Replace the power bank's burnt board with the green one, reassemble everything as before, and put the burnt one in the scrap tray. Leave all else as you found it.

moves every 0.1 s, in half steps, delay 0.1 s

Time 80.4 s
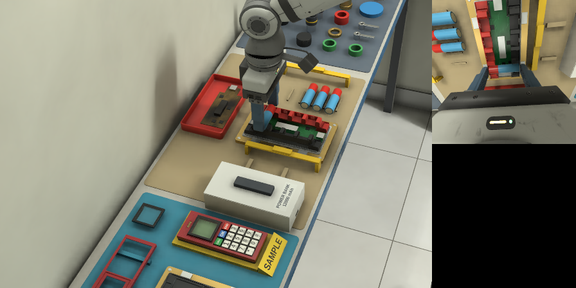C544 R511717491501600499460499408073e592619469

R500496500
R500484500
R504474504
R522472521
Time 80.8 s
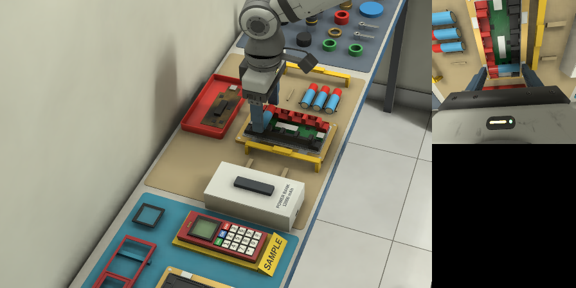C544 R511717491501600499460499408075e592619469

R545482541
R569496562
R581508572
R581522575
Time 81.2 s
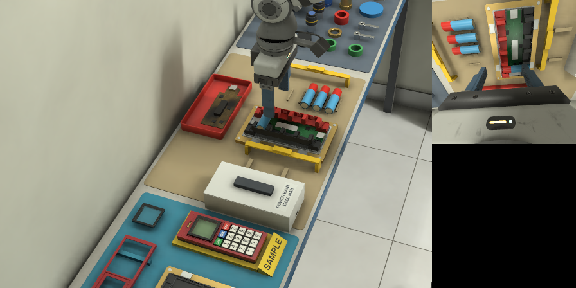C544 R519713498501600499460499408075e598614471

R573528569
R553532547501500499500
R530528527
R511518509
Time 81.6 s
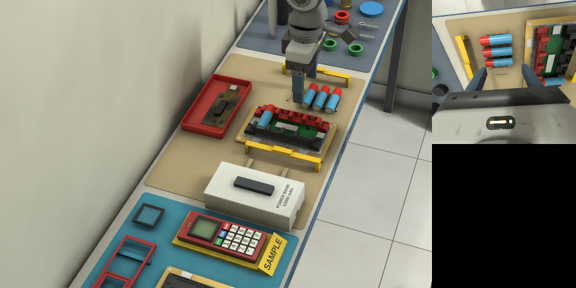C544 R533718511501600498460499408075e605612476

hold
hold
hold
hold
R500508500
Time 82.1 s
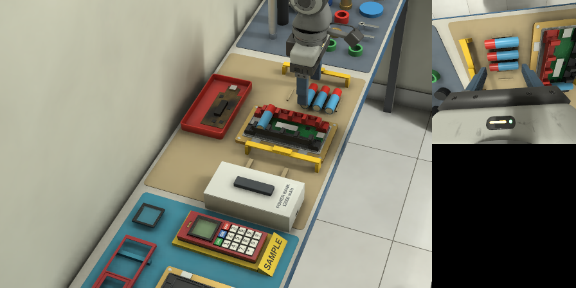C544 R535720512501600499460500408075e604612477

R500516500
R500516500500502500500
hold
R501500499
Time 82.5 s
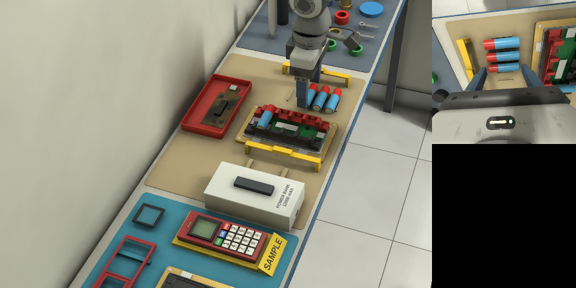C544 R534723512501600499459500409075e603613478

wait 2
R500500500500500500460
R500500500500500500460
R500500500500500500460
R500500500500500500460
